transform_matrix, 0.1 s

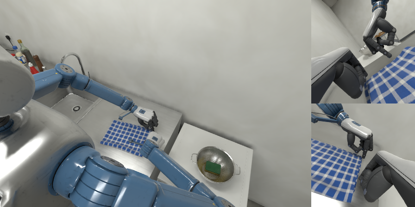R 530 -153 97, 3 22 -98, 100 0 3, 0, tips 30 62 114, 24 68 177, 9 62 106, -14 57 94, -31 55 85. L 661 -117 97, -1 -50 -87, 0 87 -50, 0, tips 30 -63 114, 25 -68 177, 9 -62 105, -15 -58 94, -31 -55 85. Camera -10 -437 1149, 63 29 -72, 45 -89 3
right matrix: -0.008 0.999 0.034 0.530 0.976 0.000 0.216 -0.153 0.216 0.034 -0.976 0.097; gripper: 0.000; thumb: 0.030 0.062 0.114; index: 0.024 0.068 0.177; middle: 0.009 0.062 0.106; ring: -0.014 0.057 0.094; little: -0.031 0.055 0.085
left matrix: -1.000 -0.004 -0.009 0.661 0.001 0.866 -0.501 -0.117 0.010 -0.501 -0.866 0.097; gripper: 0.000; thumb: 0.030 -0.063 0.114; index: 0.025 -0.068 0.177; middle: 0.009 -0.062 0.105; ring: -0.015 -0.058 0.094; little: -0.031 -0.055 0.085

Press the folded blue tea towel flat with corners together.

right matrix: -0.008 0.999 0.033 0.533 0.976 0.000 0.216 -0.147 0.216 0.034 -0.976 0.092; thumb: 0.030 0.063 0.114; index: 0.025 0.067 0.177; middle: 0.009 0.061 0.106
left matrix: -1.000 -0.006 -0.008 0.663 -0.001 0.866 -0.500 -0.117 0.010 -0.500 -0.866 0.084; thumb: 0.031 -0.063 0.114; index: 0.025 -0.067 0.176; little: -0.031 -0.055 0.084
